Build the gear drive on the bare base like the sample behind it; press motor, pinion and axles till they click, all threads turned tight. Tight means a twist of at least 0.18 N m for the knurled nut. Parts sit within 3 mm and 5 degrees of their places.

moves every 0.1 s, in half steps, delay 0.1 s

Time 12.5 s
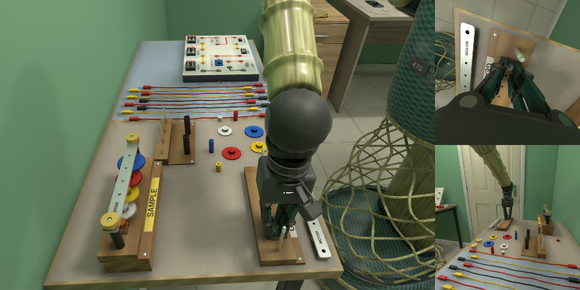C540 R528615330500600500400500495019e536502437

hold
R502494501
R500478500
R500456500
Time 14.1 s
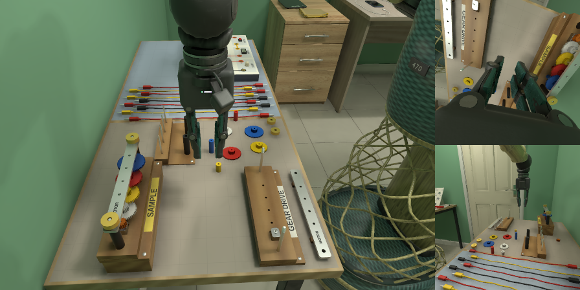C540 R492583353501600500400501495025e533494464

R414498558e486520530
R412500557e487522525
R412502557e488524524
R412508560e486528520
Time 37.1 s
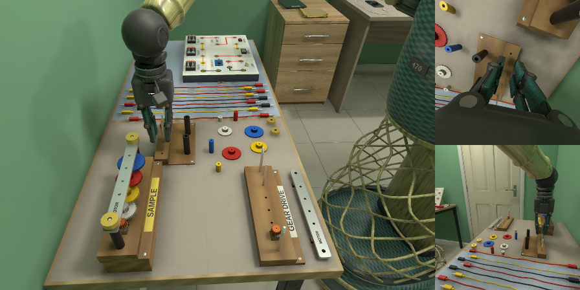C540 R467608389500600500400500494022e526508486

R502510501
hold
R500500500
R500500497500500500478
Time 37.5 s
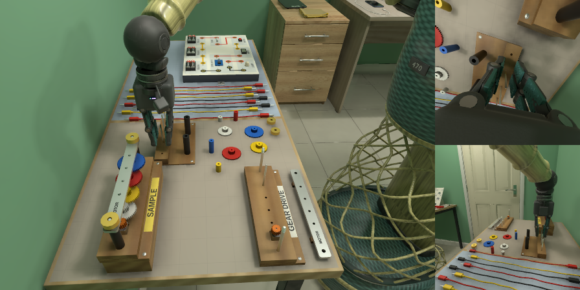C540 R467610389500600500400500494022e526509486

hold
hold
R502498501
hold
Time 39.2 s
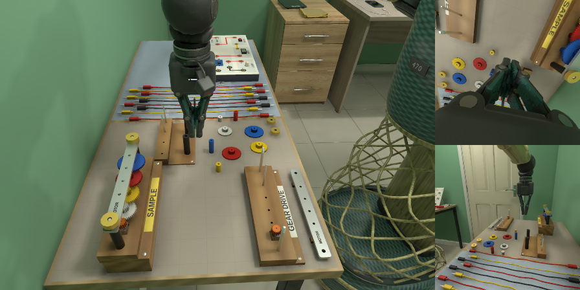C540 R494590369499600500400499494002e533492475

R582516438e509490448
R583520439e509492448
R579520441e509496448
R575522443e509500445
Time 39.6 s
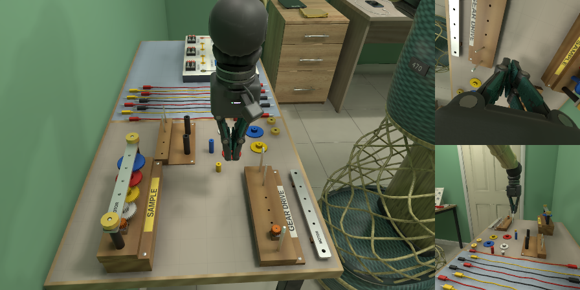C540 R513594355499600500400499494000e535490463

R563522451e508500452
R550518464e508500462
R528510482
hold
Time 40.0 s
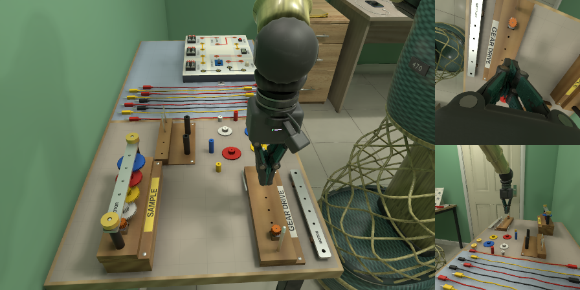C540 R526598345499600500400499494000e537490454

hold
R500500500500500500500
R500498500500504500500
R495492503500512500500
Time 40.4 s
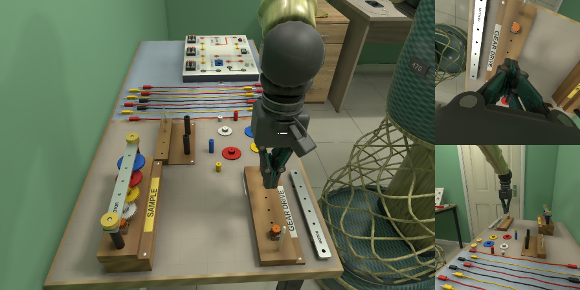C540 R526599345499600500400499495000e537489454

R487488510498528499540
R475496518498552499540e508484509
R466506526500570500540e509482505
R462514528501578498540e510482500
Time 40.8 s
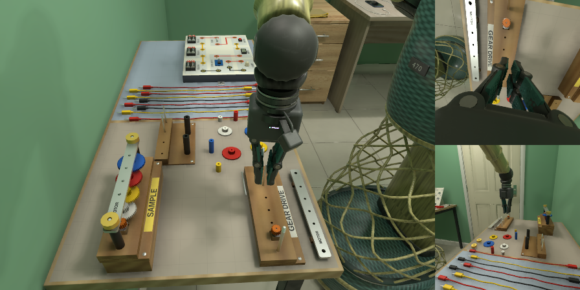C540 R522598348500600500403500524035e539486456

R463516526500578500540e511482496
R463520526500578500530e511484493
R463524526500578500500e510486490
R462526528500580500500e512486489
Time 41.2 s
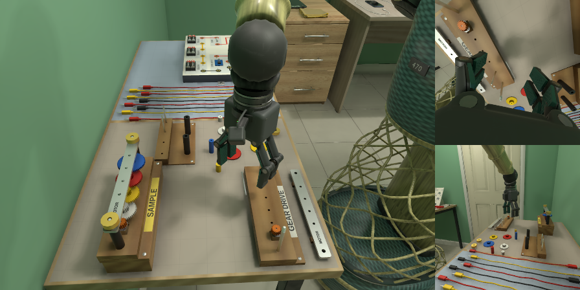C540 R513602354500600500434500575084e541482455

R463526526500578500500e511488486
R467526525500572500500e510492485
R472524521500560500500e507496485
R480518515500540500500e504498488
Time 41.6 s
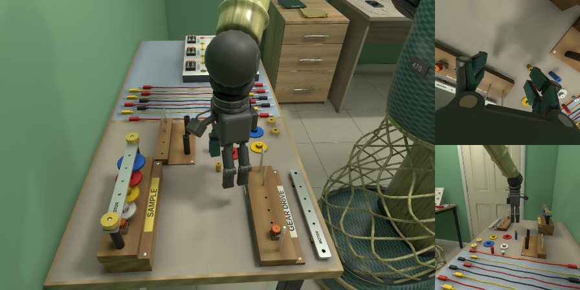C540 R505608360500600500485500599084e543481452

R491512508500522500500e502500491
R497510503e498504493
R500508500e498504496
R500506500502500501500e498504496
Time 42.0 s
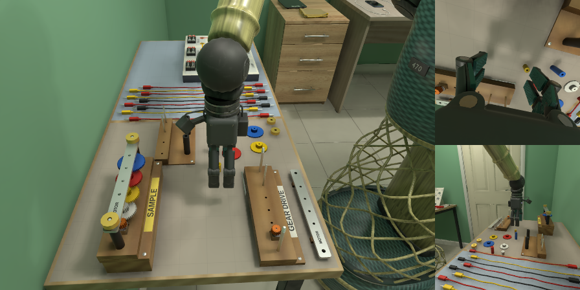C540 R503610362500600500500500600084e543481451

R501504498e498504496
Re500500497
hold
R500500500
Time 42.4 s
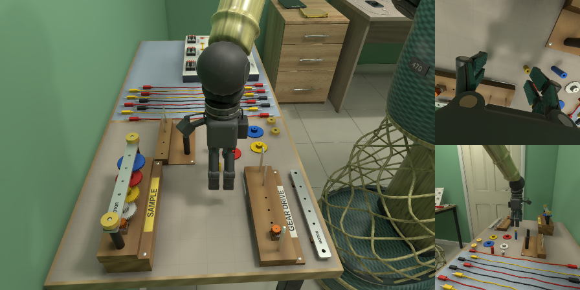C540 R503611362500600500500500600084e542481450

hold
hold
R513502503
R527508504
R536514506
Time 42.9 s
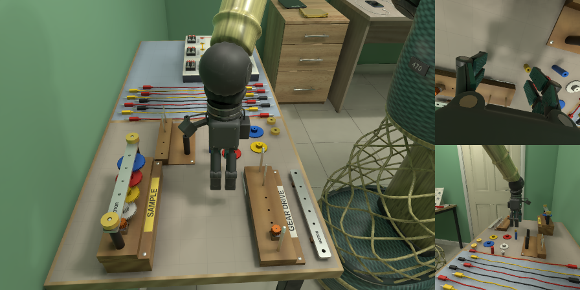C540 R506612362500600500500500600084e543480450

R536518506
R525528505
R509536502498500499500
R502534501
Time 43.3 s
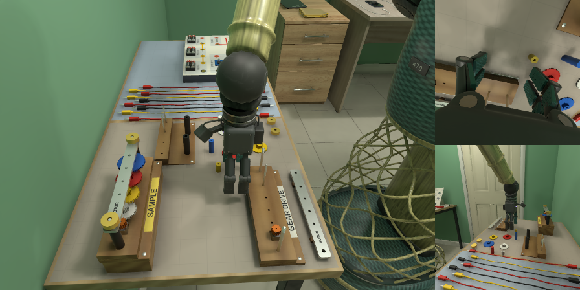C540 R511618363500600500500500600084e544480448

R500522500
R503512500e494510498
R504508498e496508499
hold
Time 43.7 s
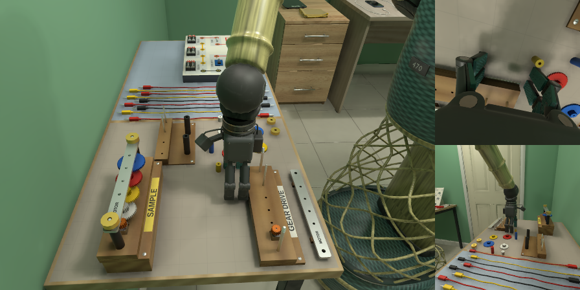C540 R511622363500600500500500600084e543483447

hold
R502500501500500500493
hold
hold
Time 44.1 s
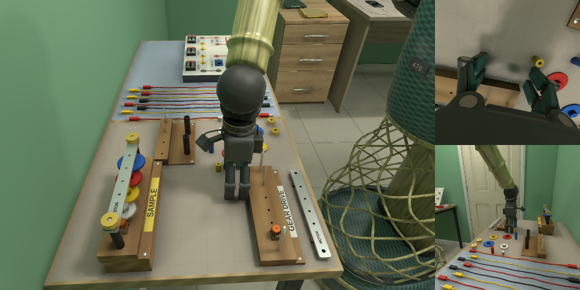C540 R512622364500600500500500600077e543482447

hold
R501502498500500500493
hold
hold
